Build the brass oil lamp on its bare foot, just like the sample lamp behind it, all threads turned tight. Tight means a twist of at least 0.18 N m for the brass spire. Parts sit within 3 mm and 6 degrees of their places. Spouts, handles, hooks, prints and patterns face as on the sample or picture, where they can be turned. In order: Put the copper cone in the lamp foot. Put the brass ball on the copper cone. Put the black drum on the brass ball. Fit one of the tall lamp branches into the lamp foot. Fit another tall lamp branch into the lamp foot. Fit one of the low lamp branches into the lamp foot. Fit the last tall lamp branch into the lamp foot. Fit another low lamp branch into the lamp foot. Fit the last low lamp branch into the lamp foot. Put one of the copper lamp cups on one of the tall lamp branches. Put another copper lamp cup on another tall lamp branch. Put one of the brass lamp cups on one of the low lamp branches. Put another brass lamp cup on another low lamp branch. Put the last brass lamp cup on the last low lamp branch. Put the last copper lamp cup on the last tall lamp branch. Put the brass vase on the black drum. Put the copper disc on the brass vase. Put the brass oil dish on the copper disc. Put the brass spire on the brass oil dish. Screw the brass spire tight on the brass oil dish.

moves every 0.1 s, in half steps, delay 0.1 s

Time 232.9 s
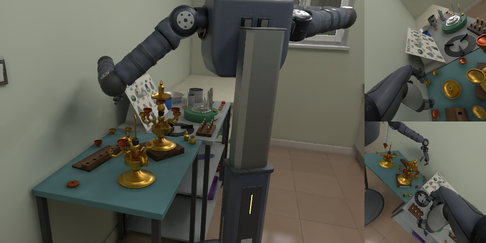C519 R582544633500600500400500507024t515519624i515574625m506544574r490540566l479540559e680500606 L422605618500600500491500400050t515486625i524421625m507421625r490460566l479461559e440562519

R502518500e500516498 L500516500e500516500
R502534500e500534498 L500532500e500534500
R500546500e500546500 L500546500e500544500
R500550500e500546500 L500550500e502546500
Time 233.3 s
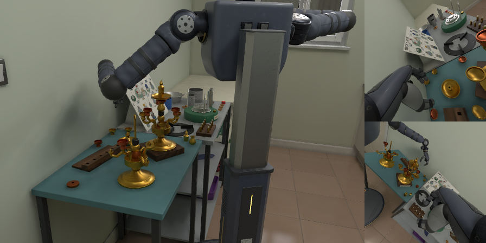C519 R582550633500600500400500507024t515519624i515574625m506544574r490540566l479540559e680506606 L422611618500600500491500400050t515486625i524421625m507421625r490460566l479461559e440568519

R500548500e500544500 L500548500e502544500
R500538500e500540500 L500538500e500540500
R500522498e500532500 L500522500e496530500
hold
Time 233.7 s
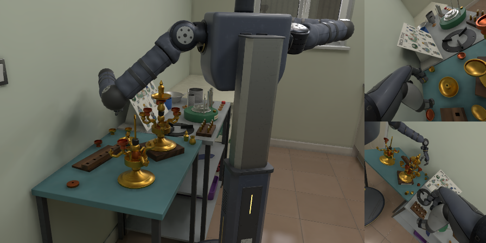C519 R582559633500600500400500507024t515519624i515574625m506544574r490540566l479540559e680514606 L422619618500600500491500400050t515486625i524421625m507421625r490460566l479461559e440576519

hold
hold
hold
hold
L500488508500492500500t500502500i500498500m500498500
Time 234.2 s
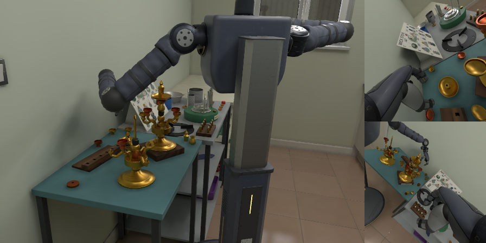C519 R582558633500600500400500507024t515519624i515574625m506544574r490540566l479540559e680514606 L422619618500600500491500400050t515486625i524421625m507421625r490460566l479461559e440576519

L500474514500484500500
L498462522500476500500
L498454526500468500500
L498452528500466500500
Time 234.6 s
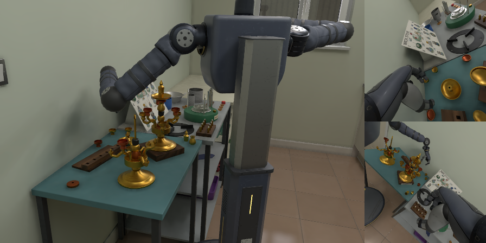C519 R582558633500600500400500507024t515519624i515574625m506544574r490540566l479540559e680514606 L422612623500600500508500400053t515487625i524419625m507419625r490460566l479461559e439576522

L496456528500466500500
L496460524500466500500
L494464522500466500500
L494468520500464500500
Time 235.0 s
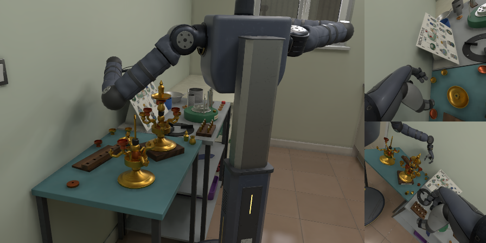C519 R582558633500600500400500507024t515519624i515574625m506544574r490540566l479540559e680514606 L421603628500600500533500406053t515487625i524419625m507419625r490460566l479461559e438577529

L494470520500464500500
L494476518500464500500
L492480516500462502500
L490486512500462502500
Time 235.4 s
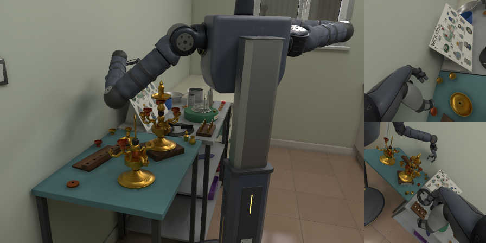C519 R582558633500600500400500507024t515519624i515574625m506544574r490540566l479540559e680514606 L419598631500600500555500416053t515487625i524419625m507419625r490460566l479461559e439579537

L488490510500464500500
L488494508500464500500
L488500504500464500500
L486506502500462500500
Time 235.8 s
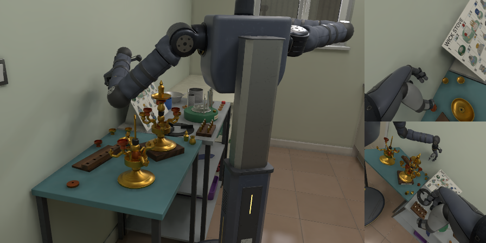C519 R582558633500600500400500507024t515519624i515574625m506544574r490540566l479540559e680514606 L416596633500600501578500437053t515487625i524419625m507419625r490460566l479461559e441580544

L486510500498462500500
L486516498498464500500
L484522494500464500500
L484526492500464502500
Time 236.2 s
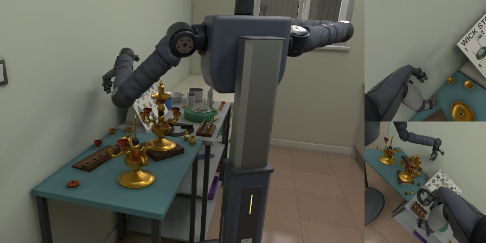C519 R582559633500600500400500507024t515519624i515574625m506544574r490540566l479540559e680514606 L414599633500600500591500458053t515487625i524419625m507419625r490460566l479461559e444583549

L484530490500464502500
L482534486500464500500
L482538486500466500500
L480544484500466500500
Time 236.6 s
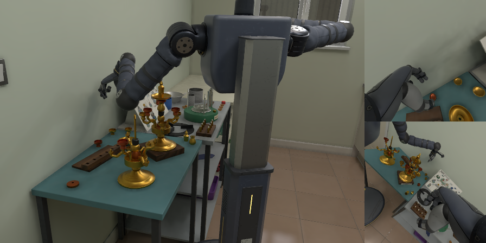C519 R582558633500600500400500507024t515519624i515574625m506544574r490540566l479540559e680514606 L409607630500600500599500487053t515487625i524419625m507419625r490460566l479461559e448585551

L480550480498466500500
L478554476498466500500
L478558476500466500500
L478564472500466500500
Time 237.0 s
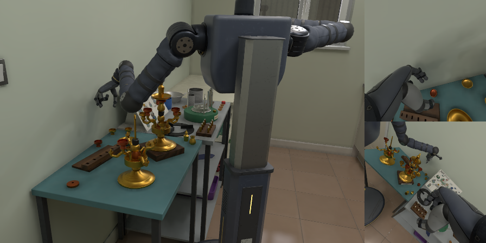C519 R582558633500600500400500507024t515519624i515574625m506544574r490540566l479540559e680514606 L405618626500600500599500513053t515487625i524419625m507419625r490460566l479461559e452588553

L478570470500466500500
L476574468500466502500
L476574468500466502500e512506504
L476572468500470500500
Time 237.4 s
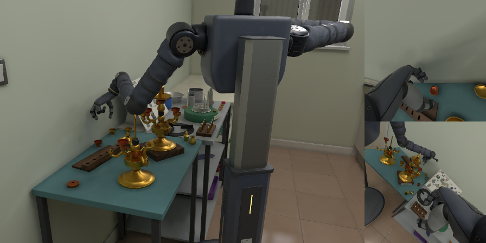C519 R582558633500600500400500507024t515519624i515574625m506544574r490540566l479540559e680514606 L400632620500600500594500534053t515487625i524419625m507419625r490460566l479461559e455591554

L478570470500474500500
R500500500 L484568474500478500500
L488560480500482500500
L492548488500490500500
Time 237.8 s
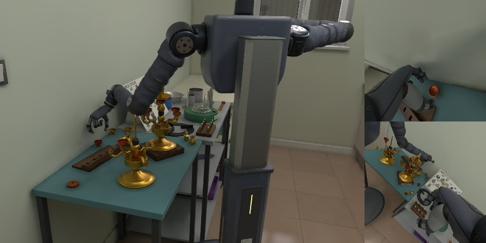C519 R582558633500600500400500507024t515519624i515574625m506544574r490540566l479540559e680514606 L396648613501600500585499553053t515487625i524419625m507419625r490460566l479461559e457591556

L496536496
L500520498
L500506500500500502500
hold
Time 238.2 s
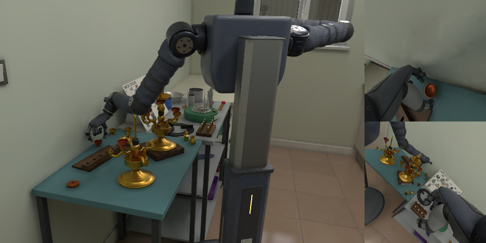C519 R582558633500600500400500507024t515519624i515574625m506544574r490540566l479540559e680514606 L395653613500600500584500554053t515487625i524419625m507419625r490460566l479461559e458591557

hold
L500510498
L502520498
L502524500
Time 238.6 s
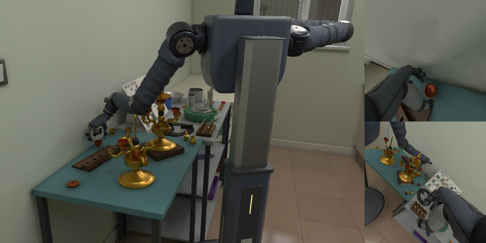C519 R582558633500600500400500507024t515519624i515574625m506544574r490540566l479540559e680514606 L395655612500600500584500554053t515487625i524419625m507419625r490460566l479461559e458592558

L500520500
hold
L500502500
L500500500
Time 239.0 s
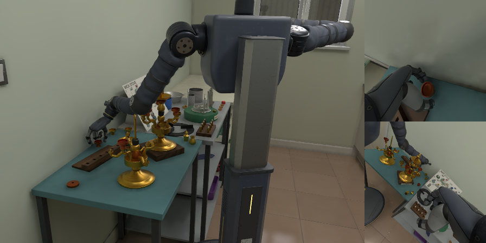C519 R582558633500600500400500507024t515519624i515574625m506544574r490540566l479540559e680514606 L395658612500600500584500554053t515487625i524419625m507419625r490460566l479461559e459591559

Lt500495500i500505500m500505500
hold
Lt500495500i500505500m500505500
Lt500495500i500504500m500505500
Lt500496500i500505500m500505500
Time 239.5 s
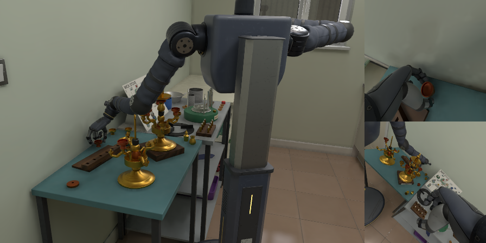C519 R582558633500600500400500507024t515519624i515574625m506544574r490540566l479540559e680514606 L395658612500600500584500554041t515482625i524425625m507426625r490460566l479461559e459591559

Lt500496500i500504500m500505500
Lt500500499i500504500m500505500
Lt500496499i500501500m500501499
Lt501489498i500502499m500502498r500499498l500499498
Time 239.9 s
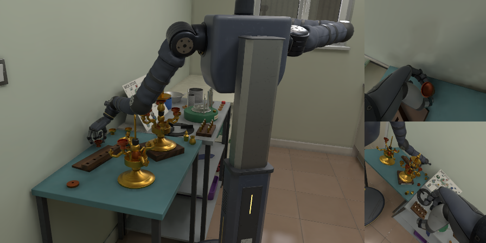C519 R582558633500600500400500507024t515519624i515574625m506544574r490540566l479540559e680514606 L395658612500600500584500554037t515481624i524428625m507429625r490460565l479461559e459591559

Lt501483497i499504499m500504498r500500497l501500497
Lt501485497i499506499m499506498r500500497l501499497
Li499507499m499508499r500500497l501499497
Li499508499r500500497
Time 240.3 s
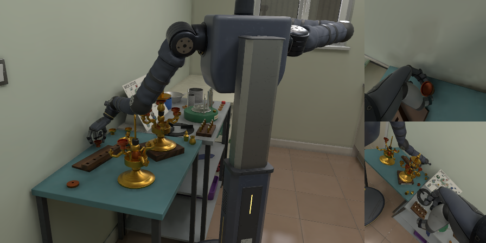C519 R582558633500600500400500507024t515519624i515574625m506544574r490540566l479540559e680514606 L395658612500600500584500554035t515478624i524428625m506428625r490460562l479460556e459591559

Lm500508498r500500497l500500498
Lr500500497l500500498
L500492500
L500476500m500507498r500499498l500499498
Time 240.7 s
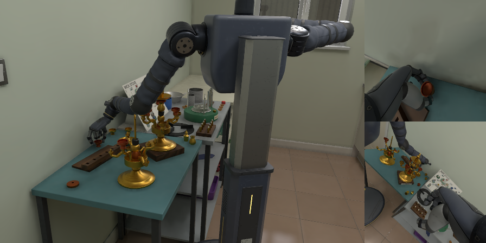C519 R582559633500600500400500507024t515519624i515574625m506544574r490540566l479540559e680514606 L395658612500600500584500554035t515478624i523428625m506429625r490460558l479460553e459592559

L502460504500502500500
L508446514500508500500
L516436528500518500500r499499499l500499499
L522430542500528498500e488496490
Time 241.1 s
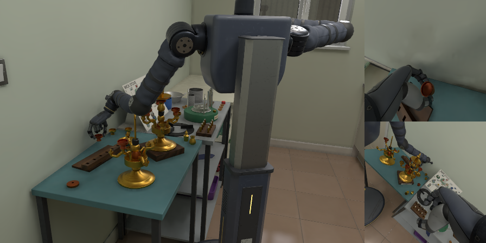C519 R582558633500600500400500507024t515519624i515574625m506544574r490540566l479540559e680514606 L398645617500600500589500546035t515478624i523428625m506429625r490458557l478458551e458592556

L527426548500536498500e484494492
L529426550500538500500r500499499e486492496
L529428546500538500500
L528428542500538500500
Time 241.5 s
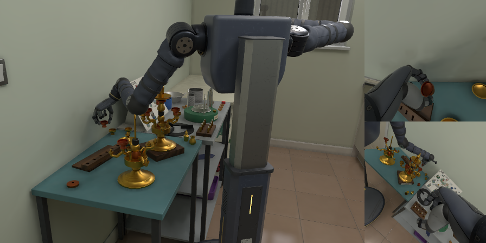C519 R582558633500600500400500507024t515519624i515574625m506544574r490540566l479540559e680514606 L404629627500600500598500519035t515478624i523428625m506429625r490458556l478458551e455590555

L528428538500538500500
L526430534502538498500
L526432526502538498500
L526434520500538500500
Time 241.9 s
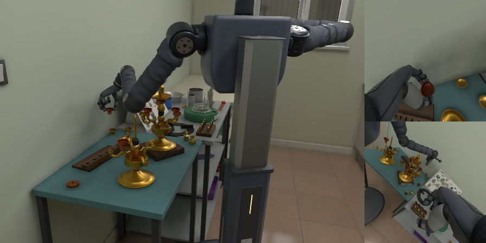C519 R582559633500600500400500507024t515519624i515574625m506544574r490540566l479540559e680514606 L410614634500600500600500491035t515478624i523428625m506429625r490458556l478458551e452588555

L524436514500538500500
L524436506500538498500t500487498r500499500
L522438496500538498500e470480476
L520442488500538500500
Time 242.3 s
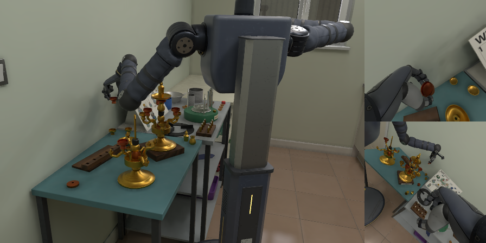C519 R582558633500600500400500507024t515519624i515574625m506544574r490540566l479540559e680514606 L415601634500600500593500463035t515479624i523429625m506429625r490457556l478458551e446584552

L518444474500538500500
L518448460502538498500
L515456442500538498500
L511462424500536498500
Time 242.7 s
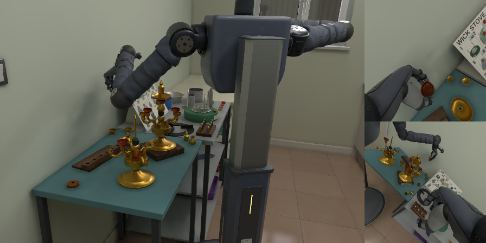C519 R582559633500600500400500507024t515519624i515574625m506544574r490540566l479540559e680514606 L418591625501600500579499438035t515479624i523429625m506429625r490457556l478458551e441581540

L509470410500534498500
L509478400500532500500
L511486394500534500500
L515494392500536498500
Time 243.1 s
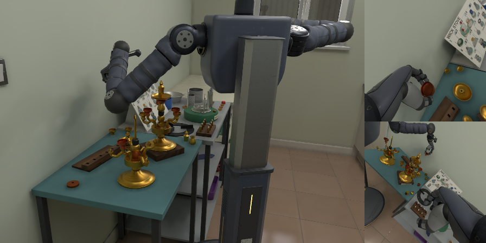C519 R582558633500600500400500507024t515519624i515574625m506544574r490540566l479540559e680514606 L420587606501600500563500423035t515479624i523429625m506429625r490457556l478458551e443580519

L521502392498536498500
L525508396498538500500
L529514402498538500500
L533520406500538498500
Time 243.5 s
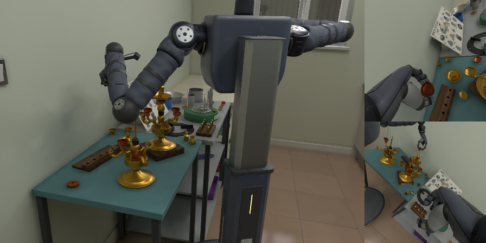C519 R582558633500600500400500507024t515519624i515574625m506544574r490540566l479540559e680514606 L427588581501600500536499407035t515479624i523429625m506429625r490457556l478458551e457582499

L535526410500538498500
L539530414498538498500e581500441
L541534418498538498500
L543538422498540500500
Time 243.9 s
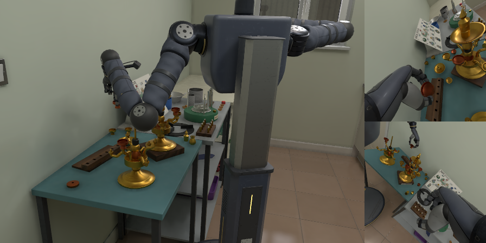C519 R582558633500600500400500507024t515519624i515574625m506544574r490540566l479540559e680514606 L435595563501600499508499400035t515479624i523429625m506429625r490457556l478458551e475582485

L545542426498540500500
L545542430498538498500
L539542442500532498500
L528540460500522500500
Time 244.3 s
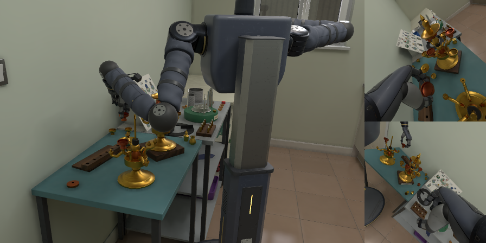C519 R582558633500600500400500507024t515519624i515574625m506544574r490540566l479540559e680514606 L443603551501600499485499401035t515479624i523429625m506429625r490457556l478458551e490578477

L516536480500512500500
L504532492498506500500
L500524498
hold
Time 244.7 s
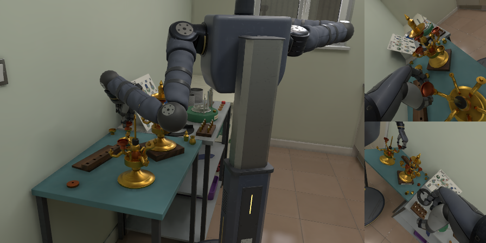C519 R582558633500600500400500507024t515519624i515574625m506544574r490540566l479540559e680514606 L445610548501600498479498402035t515479624i523429625m506429625r490457556l478458551e494578476

hold
hold
hold
L500502502502500498500
L500504504502500496500
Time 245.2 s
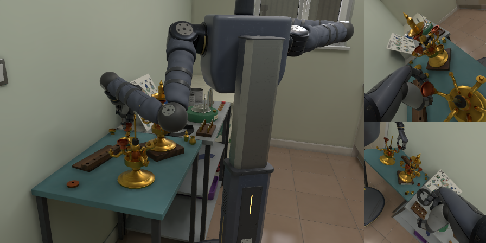C519 R582558633500600500400500507024t515519624i515574625m506544574r490540566l479540559e680514606 L445610548501600498479498402035t515479624i523429625m506429625r490457556l478458551e494578476

L500504502502500496500
L500504500
L500508500
L500512500
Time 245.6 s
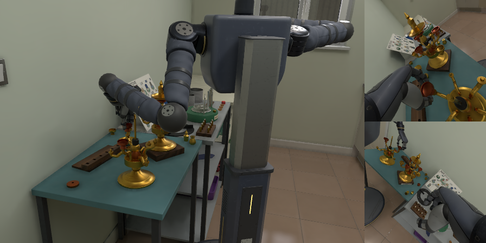C519 R582558633500600500400500507024t515519624i515574625m506544574r490540566l479540559e680514606 L445611548503600499479500402035t515479624i523429625m506429625r490457556l478458551e494578477

L500514500
L500514500
hold
L502502500
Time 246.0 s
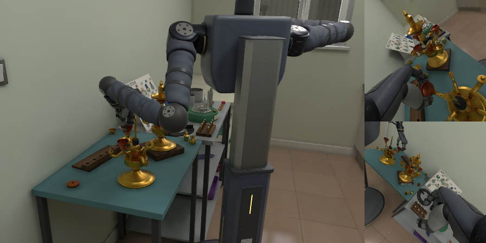C519 R582558633500600500400500507024t515519624i515574625m506544574r490540566l479540559e680514606 L445614548503600499479500402035t515479624i523429625m506429625r490457556l478458551e495579477

hold
L500500500
Lt500490498i500505499m500505498
Lt500496500i500502500m500502500
Lt500501500i500499500m500499500
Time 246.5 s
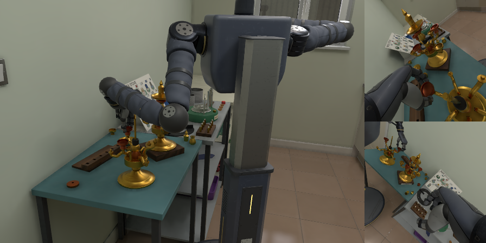C519 R582558633500600500400500507024t515519624i515574625m506544574r490540566l479540559e680514606 L445614548503600499479500402035t514479624i524429625m506429625r490457556l478458551e495579477

Lt500502500i500498500m500498500
Lt500503500i500496500m500497500
Lt500504500i500496500m500496500
Lt500505500i500494500m500494500r500502503l501502502
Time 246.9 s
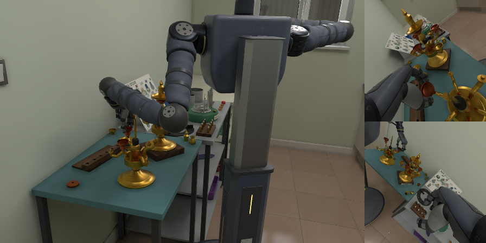C519 R582558633500600500400500507024t515519624i515574625m506544574r490540566l479540559e680514606 L445614548503600499479500402043t514483625i524425626m506425626r490457556l478458551e495579477

Lr500501503l500501503
Lt501502500r500502507l500502506
Lr500500504l500501504
L500498498r500500504l500500502e502506504
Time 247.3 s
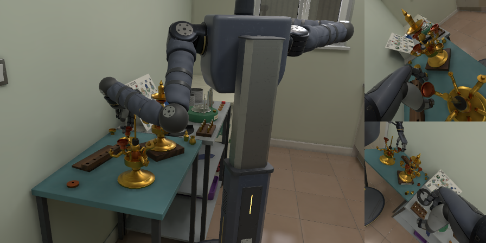C519 R582558633500600500400500507024t515519624i515574625m506544574r490540566l479540559e680514606 L445614548503600499479500402050t515486625i524421626m506421626r490459562l478461556e495579477

L500486500r500500502l501500502
L498474504t500501500i500499500m500498500r500500502
L488468522500504502500r500500502
L478470542500506504500i500499500m500499500r500501501l500500501
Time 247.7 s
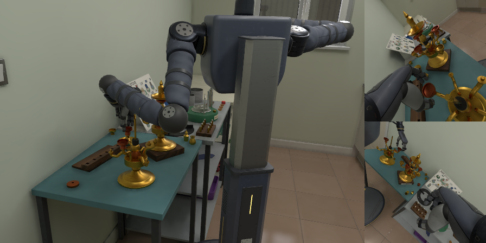C519 R582558633500600500400500507024t515519624i515574625m506544574r490540566l479540559e680515606 L444610550502600499478500402052t515487625i524420626m506419626r490459565l479461558e492579478

L469476562500508504500r500501501l500500501
L461480572502510504500
L457480582502512506500
L455480588502512508500
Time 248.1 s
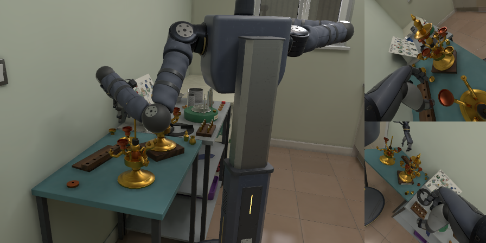C519 R582558633500600500400500507024t515519624i515574625m506544574r490540566l479540559e680515606 L436605565499600500471500404053t515487625i524420626m506419626r490460566l479461559e473581485

L455484592504512508500
L455490594504510508500
L455494596504508508500
L457498596504508508500e435496573
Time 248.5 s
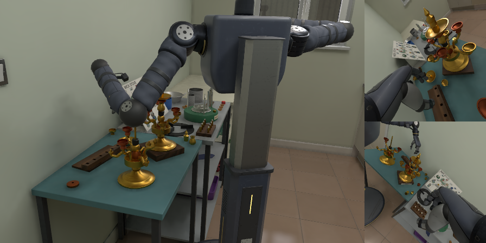C519 R582558633500600500400500507024t515519624i515574625m506544574r490540566l479540559e680515606 L428603582494600502464499407053t515487625i524420626m506419626r490460566l479461559e454580499

L459504596504506508500
L459510596506506508500
L461518596506504510500
L465526594506502510500
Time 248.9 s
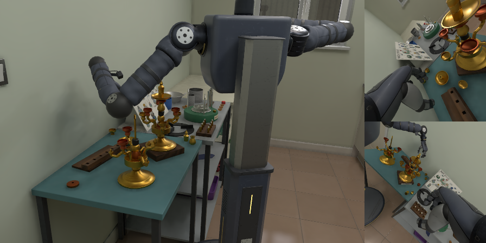C519 R582558633500600500400500507024t515519624i515574625m506544574r490540566l479540559e680514606 L417604606488599505459499409053t515487625i524420626m506419626r490460566l479461559e443578515

L469534594506500510500
L469542592506498510500
L473550590506496510500
L479558586506494508500
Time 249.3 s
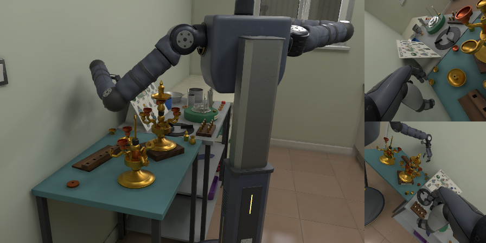C519 R582558633500600500400500507024t515519624i515574625m506544574r490540566l479540559e680514606 L410613625481598507461499408053t515487625i524420626m506419626r490460566l479461559e439578531

L483566582506492508500
L485572578506490510500
L491578574506488510500
L495582568504486510500
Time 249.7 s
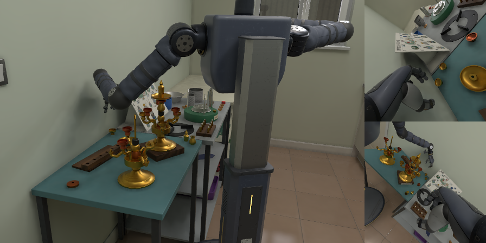C519 R582558633500600500400500507024t515519624i515574625m506544574r490540566l479540559e680514606 L405627642474596508467500405053t515487625i524420626m506419626r490460566l479461559e443582546

L499582560504486508500
L501578552504488508500
L504574542504490506500
L506570530502490506500
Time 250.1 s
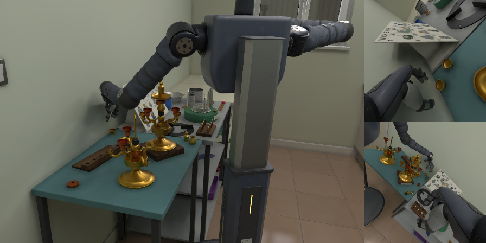C519 R582558633500600500400500507024t515519624i515574625m506544574r490540566l479540559e680514606 L404642652469595507475499403053t515487625i524420626m506419626r490460566l479461559e449585559

L506558516
L506540506
L504520502
hold
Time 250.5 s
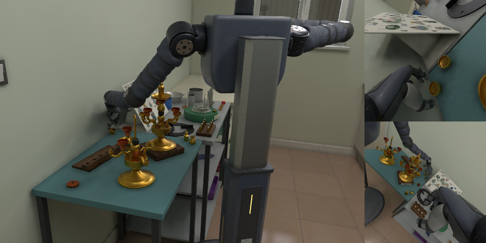C519 R582559633500600500400500507024t515519624i515574625m506544574r490540566l479540559e680514606 L405653655467594507479499402053t515487625i524420626m506419626r490460566l479461559e452585564

hold
hold
L500508500
L502516502
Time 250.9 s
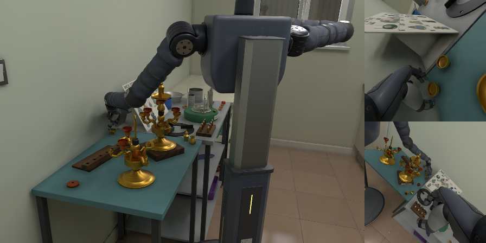C519 R582558633500600500400500507024t515519624i515574625m506544574r490540566l479540559e680514606 L405653655467594507479500402053t515487625i524420626m506419626r490460566l479461559e453585564

L502518502502500500500
L500518502
L500518500
L500514500
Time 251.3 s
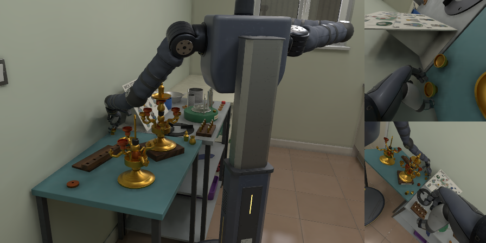C519 R582558633500600500400500507024t515519624i515574625m506544574r490540566l479540559e680514606 L405657656467594508479501402053t515487625i524420626m506419626r490460566l479461559e454585566

L500508500
L500502500
hold
Lt500496500i500504500m500504500
Lt500495500i500505500m500505500
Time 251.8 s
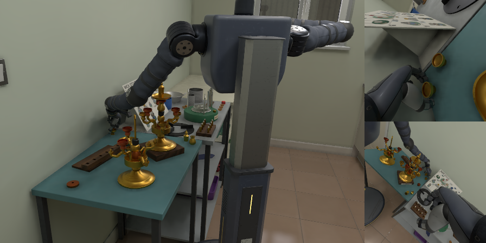C519 R582558633500600500400500507024t515519624i515574625m506544574r490540566l479540559e680514606 L405658656467594508479500402051t515486625i524420626m506420626r490460566l479461559e454585567

Lt500495500i500505500m500505500
Lt500495500i500506500m500505500
Lt500496500i500506500m500505500
Lt500495500i500506500m500505500
